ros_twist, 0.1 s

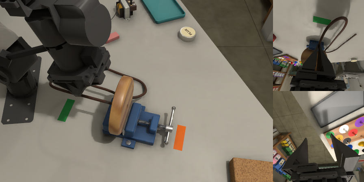R 398 -295 121, -3 -1 -100, 1 100 -1, 75. L 203 215 87, 30 -11 -95, 35 94 0, 5. Camera 279 -111 538, 8 57 -82, 99 -10 3

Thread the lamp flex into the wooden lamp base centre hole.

right_twist: {linear: {x: 0.000, y: 0.000, z: 0.000}, angular: {x: 0.00, y: 0.00, z: 0.00}}
right_gripper: {position: 0.075}
left_twist: {linear: {x: 0.007, y: -0.003, z: 0.000}, angular: {x: 0.00, y: 0.00, z: 0.00}}
left_gripper: {position: 0.000}
